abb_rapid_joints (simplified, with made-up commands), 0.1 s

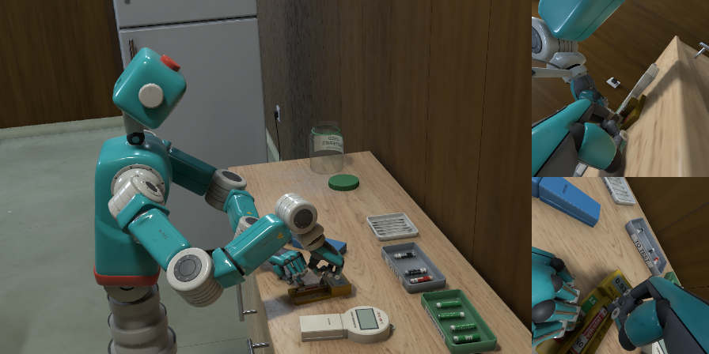R joints 53 60 -20 95 64 -92 9, 386 -290 26, -20 -2 -98, 98 10 -20, 0, tips 14 29 53, 12 29 81, 4 29 49, -6 26 44, -15 25 39. L joints 72 -14 -90 73 -6 -31 73, 341 -263 2, 35 -56 -75, -39 64 -66, 0, tips 14 -29 53, 9 -49 85, 4 -29 49, -6 -26 44, -15 -26 39. Torso joints 212. Camera 175 -1256 660, 11 91 -39, 99 -15 -7
T_ROB_R: MoveAbsJ [53.1,59.7,-20.4,94.8,64.1,-92.0,9.1], v10, fine, tool0;
T_ROB_R: g_MoveTo 0.0;
T_ROB_R: Set_thumb [13.9,29.0,53.1];
T_ROB_R: Set_index [12.1,28.8,81.2];
T_ROB_R: Set_middle [3.9,28.6,49.1];
T_ROB_R: Set_ring [-6.3,26.2,43.9];
T_ROB_R: Set_little [-15.0,25.5,39.1];
T_ROB_L: MoveAbsJ [72.3,-14.2,-90.2,73.3,-6.5,-30.9,72.6], v10, fine, tool0;
T_ROB_L: g_MoveTo 0.0;
T_ROB_L: Set_thumb [14.0,-29.5,52.9];
T_ROB_L: Set_index [8.7,-48.8,84.9];
T_ROB_L: Set_middle [4.3,-28.7,49.0];
T_ROB_L: Set_ring [-6.5,-26.5,43.8];
T_ROB_L: Set_little [-14.8,-25.9,39.1];
Set_torso [212.3];

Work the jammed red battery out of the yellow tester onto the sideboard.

T_ROB_R: MoveAbsJ [51.6,59.9,-20.5,94.8,63.7,-90.9,8.9], v60, fine, tool0;
T_ROB_R: Set_thumb [13.8,29.1,53.2];
T_ROB_R: Set_index [11.7,31.3,82.4];
T_ROB_R: Set_middle [4.0,28.4,49.5];
T_ROB_R: Set_ring [-6.3,26.2,43.8];
T_ROB_R: Set_little [-15.0,25.5,39.0];
T_ROB_L: MoveAbsJ [71.9,-15.0,-91.0,70.9,-5.9,-30.2,72.6], v100, fine, tool0;
T_ROB_L: Set_thumb [14.0,-28.8,53.5];
T_ROB_L: Set_index [15.8,-15.2,73.4];
T_ROB_L: Set_middle [4.6,-28.8,49.5];
T_ROB_L: Set_ring [-6.5,-26.5,43.7];
T_ROB_L: Set_little [-14.8,-25.9,39.0];
Set_torso [211.3];
